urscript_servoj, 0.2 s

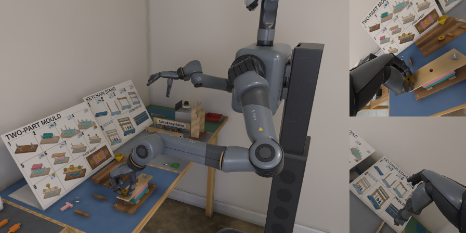R joints 20 45 -37 126 1 -57 52, 589 -100 273, 49 13 -86, 83 22 50, 96, tips 17 -13 122, 29 106 123, 6 107 125, -18 107 121. L joints -34 42 15 121 40 -53 10, 382 491 77, 0 0 -100, -99 -13 0, 18, tips 17 -28 123, 25 -64 124, 6 -61 125, -14 -43 57. Torso joints 723. Camera -159 1156 682, 43 -83 -36, -89 -46 1
servoj([0.3491, 0.7806, -0.6521, 2.1960, 0.0126, -0.9946, 0.9119]) # right
rq_move(0) # right
set_thumb([0.017, -0.013, 0.122]) # right
set_index([0.029, 0.106, 0.123]) # right
set_middle([0.006, 0.107, 0.125]) # right
set_ring([-0.018, 0.107, 0.121]) # right
servoj([-0.5985, 0.7245, 0.2704, 2.1115, 0.6950, -0.9334, 0.1660]) # left
rq_move(206) # left
set_thumb([0.017, -0.028, 0.123]) # left
set_index([0.025, -0.064, 0.124]) # left
set_middle([0.006, -0.061, 0.125]) # left
set_ring([-0.014, -0.043, 0.057]) # left
set_torso([0.723])

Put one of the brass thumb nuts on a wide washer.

servoj([0.3495, 0.7815, -0.6514, 2.1972, 0.0137, -0.9960, 0.9117]) # right
set_index([0.029, 0.106, 0.124]) # right
servoj([-0.6201, 0.8539, 0.3079, 2.0611, 1.0314, -0.8813, -0.1857]) # left
rq_move(246) # left
set_thumb([0.018, -0.036, 0.121]) # left
set_index([0.025, -0.060, 0.123]) # left
set_middle([0.006, -0.056, 0.123]) # left
set_ring([-0.013, -0.042, 0.057]) # left
